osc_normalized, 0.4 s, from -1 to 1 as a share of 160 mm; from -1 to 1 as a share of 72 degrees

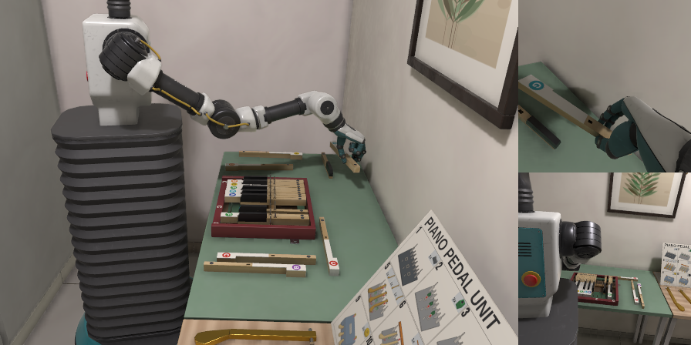R 699 -138 92, 3 0 -100, 100 -2 3, 14, tips 15 32 124, 24 61 126, 6 61 126, -10 43 56, -22 42 51. Base. Camera 139 -1417 665, 18 89 -42, 98 -19 2

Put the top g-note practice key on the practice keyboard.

[-0.438, -0.407, 0.068, -0.007, 0.000, 0.265, 1.00, 0.000, 0.000, 0.000, 0.000, 0.000, 0.000, 0.000, 0.000, 0.000, 0.000, 0.000, 0.000, 0.000, 0.000, 0.000, 0.000, 0.000, 0.000]
